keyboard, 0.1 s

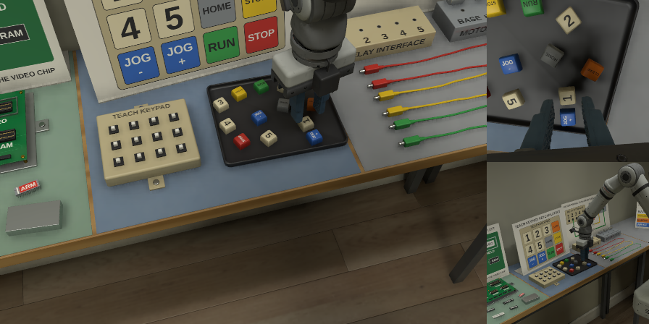R 90 639 547, 0 100 0, 90 0 45, 29. Camera 685, -1 82 57, 100 2 0

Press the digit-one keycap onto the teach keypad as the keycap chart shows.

> f5
